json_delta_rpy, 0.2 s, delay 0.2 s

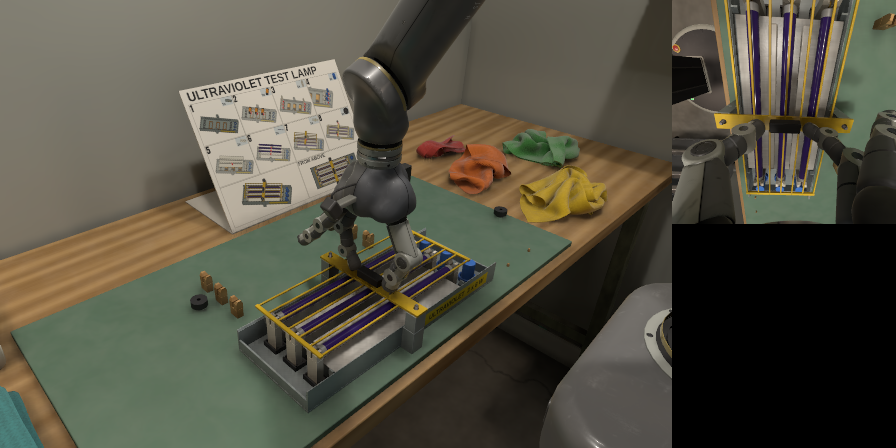R 491 -17 110, 1 0 -100, 100 -5 1, 51, tips 0 -38 176, 30 121 161, 0 36 178, -30 123 158. Base. Camera 82 494 565, 60 -63 -50, -72 -69 1

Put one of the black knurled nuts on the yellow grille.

{"arm": {"position": {"x": 0.0, "y": 0.0, "z": 1.9}, "grip": 0.34}}
